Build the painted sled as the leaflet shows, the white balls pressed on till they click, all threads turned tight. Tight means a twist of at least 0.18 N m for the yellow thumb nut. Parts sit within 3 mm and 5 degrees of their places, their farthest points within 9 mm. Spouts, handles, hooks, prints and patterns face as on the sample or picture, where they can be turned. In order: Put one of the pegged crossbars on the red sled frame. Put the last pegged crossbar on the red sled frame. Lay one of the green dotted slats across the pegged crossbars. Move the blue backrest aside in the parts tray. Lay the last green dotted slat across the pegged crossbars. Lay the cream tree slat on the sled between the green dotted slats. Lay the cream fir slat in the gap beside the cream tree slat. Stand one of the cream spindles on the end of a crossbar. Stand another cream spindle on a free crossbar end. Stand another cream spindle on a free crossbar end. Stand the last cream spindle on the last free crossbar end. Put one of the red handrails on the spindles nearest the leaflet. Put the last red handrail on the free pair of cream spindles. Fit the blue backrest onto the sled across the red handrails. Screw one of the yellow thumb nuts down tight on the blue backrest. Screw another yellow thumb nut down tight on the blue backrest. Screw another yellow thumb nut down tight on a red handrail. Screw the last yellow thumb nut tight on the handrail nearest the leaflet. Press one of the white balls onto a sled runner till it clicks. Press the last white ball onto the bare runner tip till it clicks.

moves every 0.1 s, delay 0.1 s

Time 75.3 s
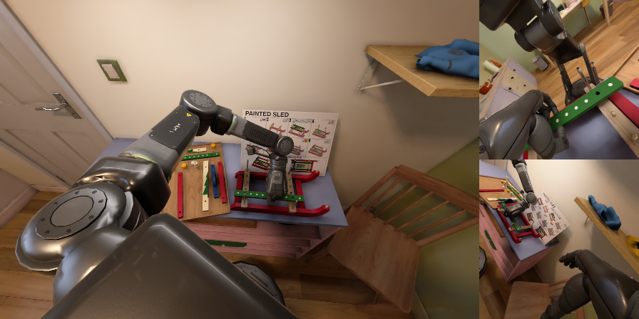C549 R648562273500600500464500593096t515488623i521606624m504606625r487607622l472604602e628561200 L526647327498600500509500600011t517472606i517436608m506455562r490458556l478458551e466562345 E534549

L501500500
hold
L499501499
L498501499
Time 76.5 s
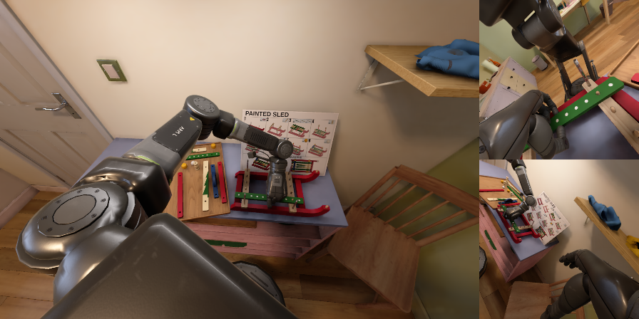C549 R648562273500600500464500593096t515488623i521606624m504606625r487607622l472604602e628561200 L527651327498600500509500600012t517472606i518435608m506455562r490458556l478458551e468565345 E534549

L498499500t500498499i501504499
Lt499500500i500501500
L499498500t500501500i500499500
Lt500502500i500498500
Lt500503500i500498499
Lt500504500i500497499
Lt499504500i499495500m500501504r500500503l501502502
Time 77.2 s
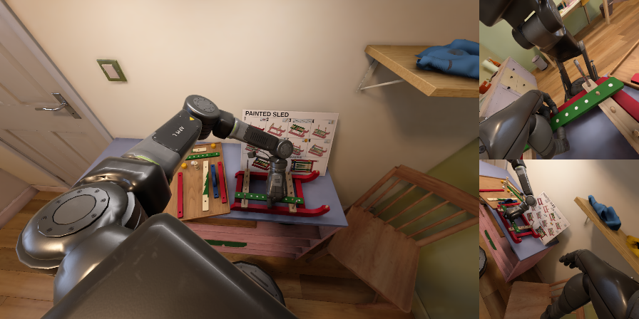C549 R648562273500600500464500593096t515488623i521606624m504606625r487607622l472604602e628561200 L527651327498600500509500600015t517474607i518433608m506455562r490458556l478458551e468565345 E534549

Lt500503500i499496500m500501506r500501504l501502503
Lr501503504l501502506
L498494500m500500506r500501505
L498487500m500500506e499489502
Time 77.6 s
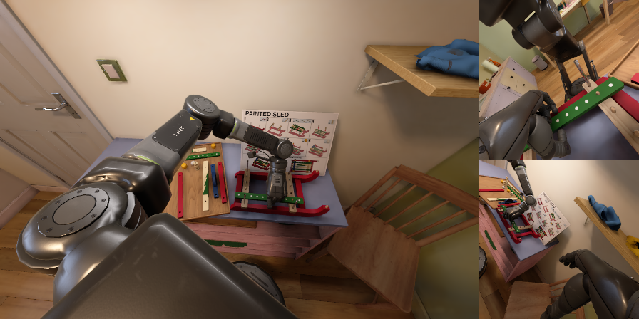C549 R648562273500600500464500593096t515488623i521606624m504606625r487607622l472604602e628561200 L527651327498600500509500600020t517478607i517429608m506456568r490460560l479461555e468565345 E534549

L499482500r500500504l500500502e498487502
L499482500m500500503r500500502l500500502
L499486500r500500502
L498493500r500500502
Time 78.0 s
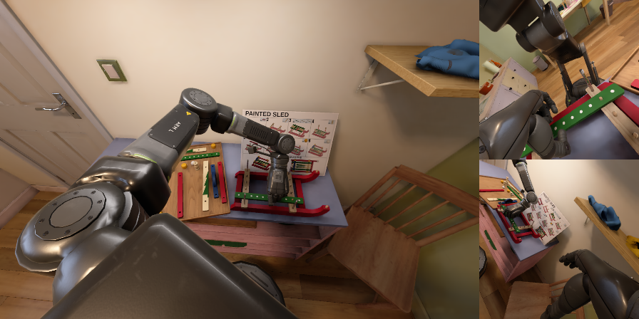C549 R648562273500600500464500593096t515488623i521606624m504606625r487607622l472604602e628561200 L527644328499600501509500600020t517478607i517429608m506456574r490460564l478461559e467561346 E534549

hold
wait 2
Lt500500501i500499502m500500501
Lt501505509i500492511m499499512
Lt502517516i501479517m498486535
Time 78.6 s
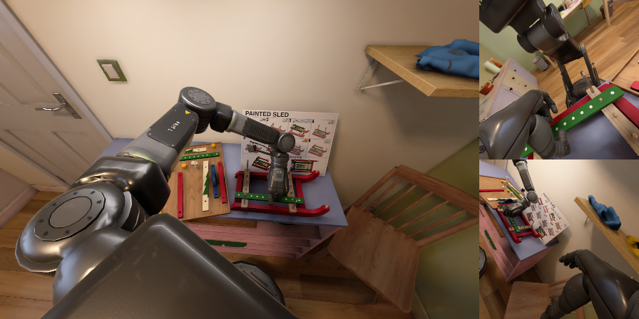C549 R648562273500600500464500593096t515488623i521606624m504606625r487607622l472604602e628561200 L527643328498600500509500600021t517478607i517428609m506456575r490460566l478461559e466560346 E534549

Lt499528516i504471514m499463547
Lt500528508i507476505m501443537
Lt498519501m502450517
Lt498508498i504496499
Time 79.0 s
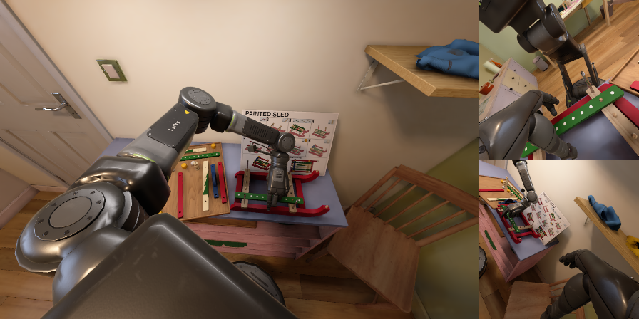C549 R648562273500600500464500593096t515488623i521606624m504606625r487607622l472604602e628561200 L527644328498600500509500600087t517507625i521397625m505413625r490460566l478461559e466560346 E534549

Lm500489500
Lm500496500
hold
L497498501500499500500t500491502i500505501m500504500
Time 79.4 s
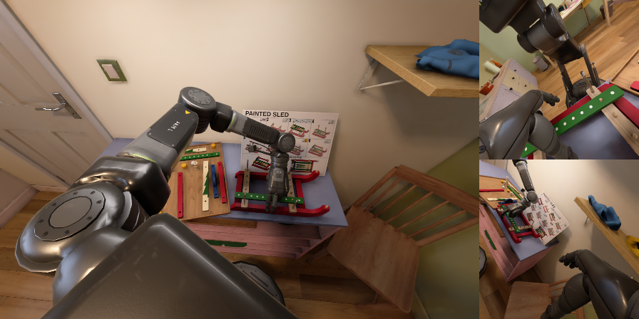C549 R648562273500600500464500593096t515488623i521606624m504606625r487607622l472604602e628561200 L527644328498600500509500600096t515512623i524394624m506394626r490460566l478461559e466560346 E534549

L490493504500495500500t500486501i500510501m500510500
L482489508500488499500t500485501i500512501m500511500
L472489513500480499500t500489500i500511500m500511500e456490503
L464493517500474500500t500489500i500511500m500511500e449490501
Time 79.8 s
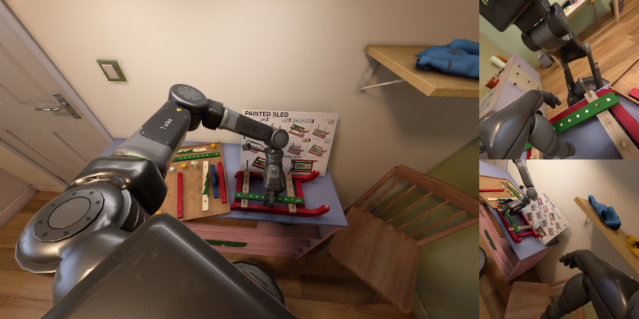C549 R647562273500600500464500593096t515488623i521606624m504606625r487607622l472604602e628561200 L522641330499600500498500600078t515498624i524406626m506404626r490460566l478461559e460559347 E534549

L461495518500469500500t500487500i500511500m500512500e443492497
L462497518500467500500t500487500i500511500m500512500e440495492
L464496518500465499500t500489500i500511500m500512500e440496487
L464497517500465499500t500491500i500512500m500512500e443494483
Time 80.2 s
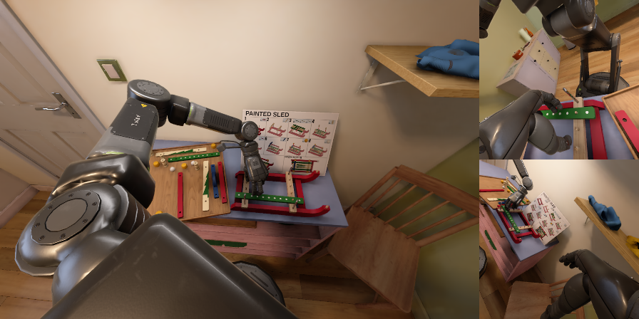C549 R648562273500600500464500593096t515488623i521606624m504606625r487607622l472604602e628561200 L507639337499600500455500589050t515484625i524419626m506418626r490460566l478461559e437555345 E534549

L465498516500466500500t500491500i500512500m500513500
L466498516500466500500t500494500
L466498516500466500500t500497499i500503499m500503499r500500499
L466498516500466500500t500499500i500504500m500503500r500499500
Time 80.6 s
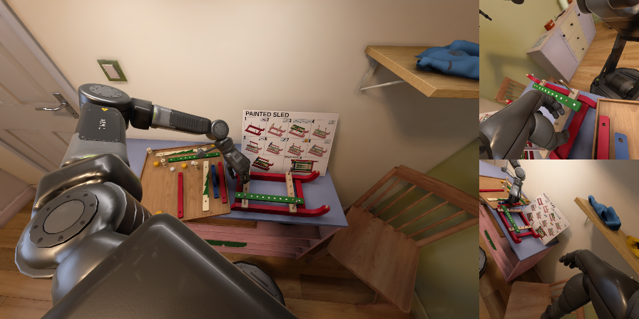C549 R648562273500600500464500593096t515488623i521606624m504606625r487607622l472604602e628561200 L493639344500600499417500556028t515474625i524432626m506432626r490460566l478461559e415553337 E534549

L465498516500466500500i500501500m500501500r500499500
L463499517501466500500t500496499i500503499m500504499r500500499
L462499518501468500500t500498500i500501500m500502500r500501500
L464501517500471500500t500497500i500502500m500502500
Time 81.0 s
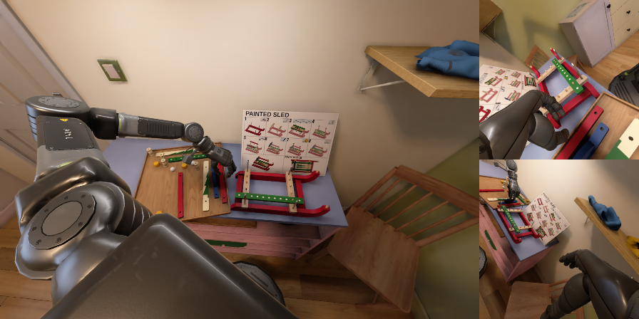C549 R648562273500600500464500593096t515488623i521606624m504606625r487607622l472604602e628561200 L478638352500600500400500510023t515472624i524435625m506434625r490459566l478461559e398554324 E534549

L469505515500477500500t500502501i500499501m500500501r500500501
L477508511500485500500t500499500i500501500m500501500
L488509506500493501500i500499500
L497508502i500501500
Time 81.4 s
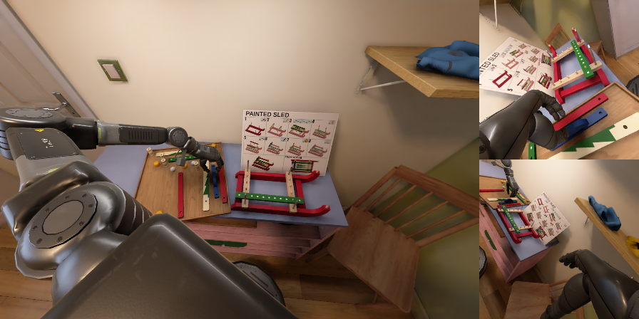C549 R648562273500600500464500593096t515488623i521606624m504606625r487607622l472604602e629561201 L467641357501600499402501480022t515472624i524435626m506435625r490460566l478461559e389555315 E534549

L501506500i500499500
Li500501500
L500500500i500500499
Li500501500
Li500499500
hold
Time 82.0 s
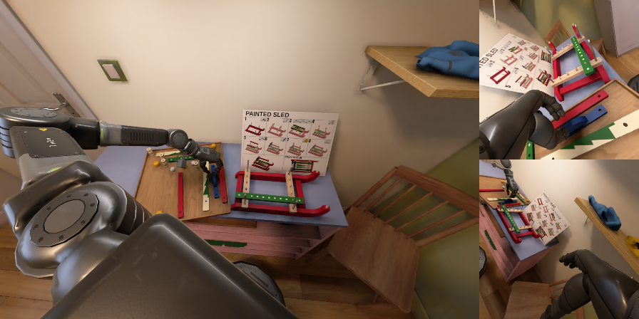C549 R648562273500600500464500593096t515488623i521606624m504606625r487607622l472604602e629561200 L466643357500600499402500480021t516471624i524435625m506436625r490460566l478461559e390555315 E534549

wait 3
L501499500i500501500
hold
hold
L501504500500499500500
L502509500
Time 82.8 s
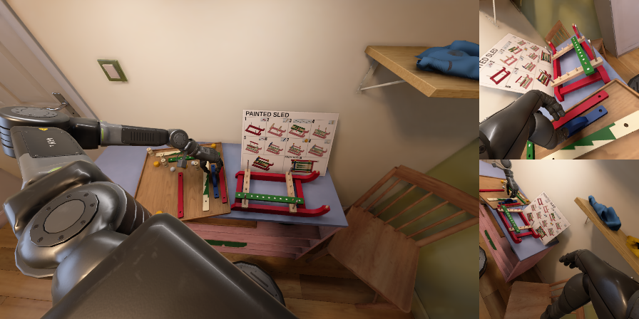C549 R648562273500600500464500593096t515488623i521606624m504606625r487607622l472604602e629561200 L467643358500600500402500480020t516471624i524436625m506436625r490460566l478461559e390555316 E534549

L501513499
L501514499
L500515499
L499514500
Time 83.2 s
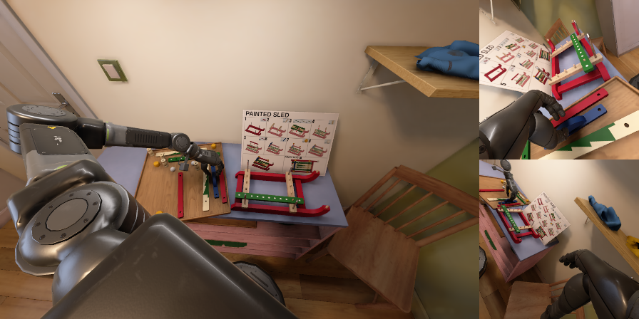C549 R648562273500600500464500593096t515488623i521606624m504606625r487607622l472604602e629561200 L467648358500600499402500479020t516471624i524436625m506436625r490460566l478461559e392555318 E534549

L499511500
L500508500
hold
L500501499
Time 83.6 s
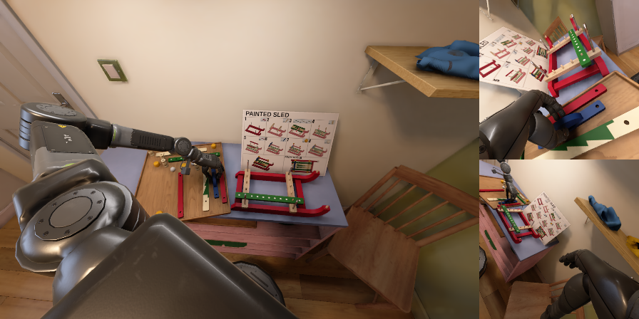C549 R648562273500600500464500593096t515488623i521606624m504606625r487607622l472604602e629561200 L467653358500600499402500479020t516471624i524436625m506436625r490460566l478461559e394556321 E534549

hold
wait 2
Lt499496500i500505500m500505500
L500500500
L500499500t500496500i500505500m500505500
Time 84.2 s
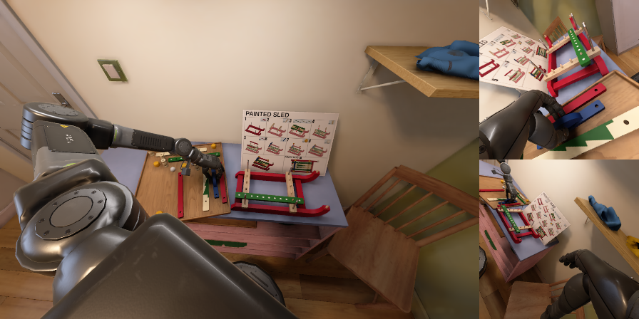C549 R648562273500600500464500593096t515488623i521606624m504606625r487607622l472604602e629561200 L467654357500600499402500479019t515470624i524437625m506437625r490460566l478461559e394556321 E534549

Lt500496500i500505500m500505500
Lt500496500i500505500m500505500
Lt500501500i500504500m500501500
Lt501495498i499502499m500502498r500500499
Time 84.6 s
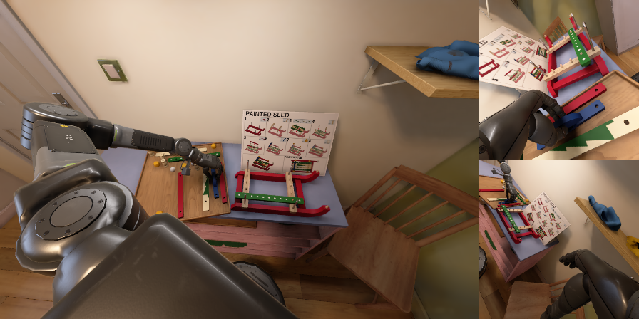C549 R648562273500600500464500593096t515488623i521606624m504606625r487607622l472604602e629561200 L467654358500600499402500479010t515467625i524442626m506442626r490460566l478461559e395556321 E534549

Lt501489496i499503498m500504497r500500497l501500498
Lt502485495i499504498m500505497
Li499505498r500500497l501500497
Li499506498m499506498r500500497
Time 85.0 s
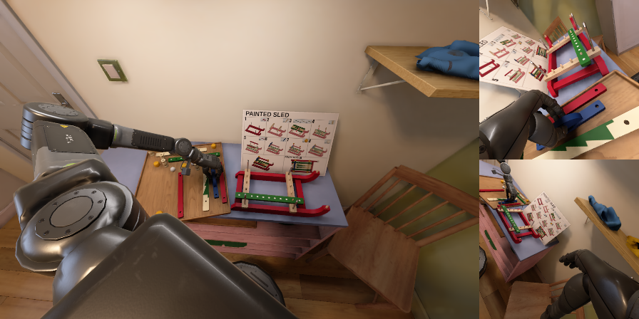C549 R648562273500600500464500593096t515488623i521606624m504606625r487607622l472604602e629561200 L467654358500600499402500479009t515466624i524442625m507442625r490460564l479461558e394556321 E534549

L500500500t501488497r500500497l501500498
Lr500500497l500500498
hold
Lr500500497l500500498
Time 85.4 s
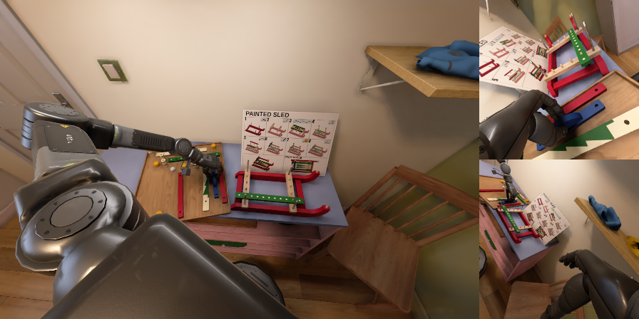C549 R648562273500600500464500593096t515488623i521606624m504606625r487607622l472604602e629561200 L467654358500600499402500479008t515466624i524442625m506443625r490460561l479461555e395556321 E534549

hold
L500498499t501488496r500499497l500499498
L500489499
L498477499
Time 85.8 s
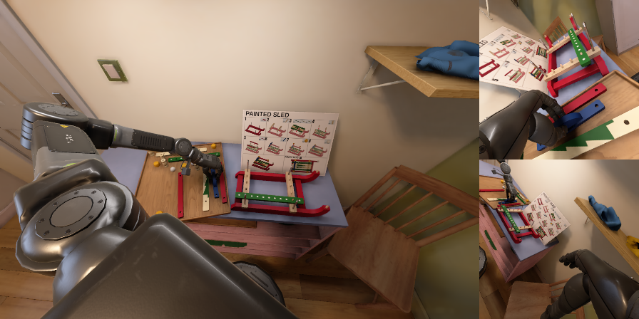C549 R648562273500600500464500593096t515488623i521606624m504606625r487607622l472604602e629561200 L467653357500600499402500479008t515466624i524442625m506442625r491460558l479460553e394556321 E534549

L490465498m500506497r499499499l500499499
L480461496
L466467494
L455479493r500498499l500499499
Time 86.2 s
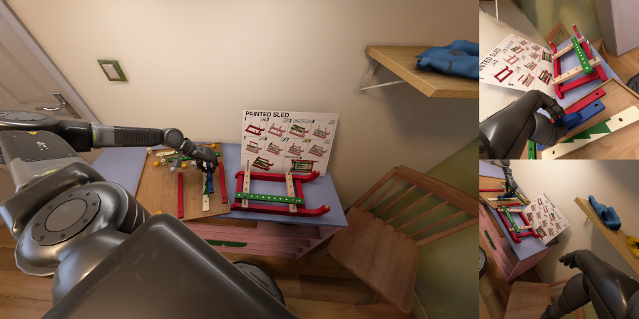C549 R648562273500600500464500593096t515488623i521606624m504606625r487607622l472604602e628561200 L461639357500600500402500479008t515466624i524442625m506443625r490459556l478459551e387555312 E534549

L448492492
L447501492500501500500
L447507491
L448510492499501500500
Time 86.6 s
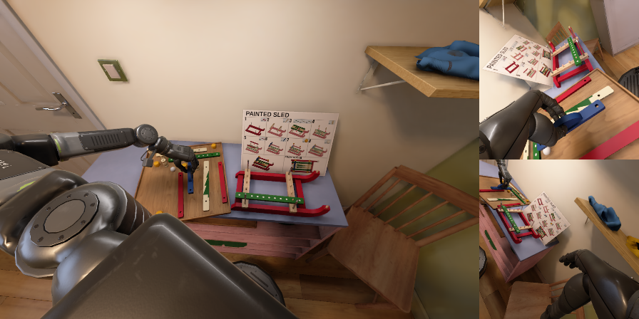C549 R648562273500600500464500593096t515488623i521606624m504606625r487607622l472604602e629561201 L440637353500600500402500480008t515466624i524442625m506443625r490457556l478458551e379555296 E534549

L448512492
L448514492e495508480
L450516492e496509482
L454518492e498510489
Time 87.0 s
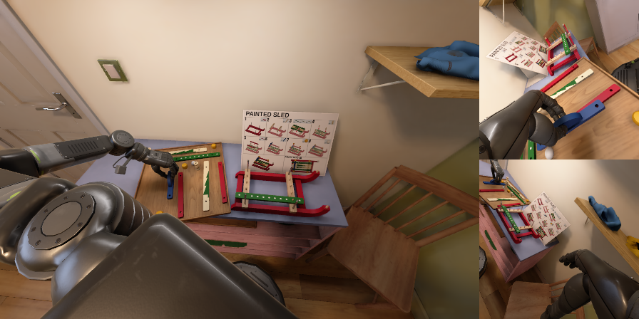C549 R648562273500600500464500593096t515488623i521606624m504606625r487607622l472604602e629561201 L419643350501600499402500480008t515466624i524442625m506443625r490457556l478458551e375557285 E534549

L466521494
L479522497
L491517500
L498509501
